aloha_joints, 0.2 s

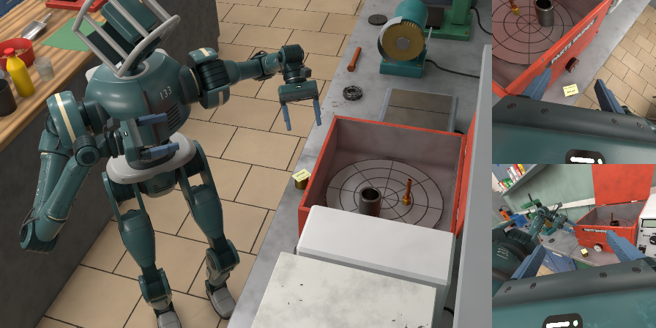R joints 46 32 -25 144 -94 54 9, 283 12 362, 8 99 -8, 99 -8 -7, 110. L joints 130 135 -95 141 -83 79 -8, 282 409 222, 71 -20 -67, -28 -96 -1, 78. Torso joints 431. Camera 1398 -199 1254, -69 26 -68, 42 90 -8
[2.273, 2.363, -1.666, 2.458, -1.448, 1.386, -0.138, 0.71, 0.810, 0.564, -0.443, 2.509, -1.633, 0.951, 0.163, 1.00, 0.431]

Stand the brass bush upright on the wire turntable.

[2.226, 2.489, -1.782, 2.461, -1.495, 1.349, -0.319, 0.71, 0.814, 0.563, -0.442, 2.508, -1.633, 0.952, 0.166, 1.00, 0.430]
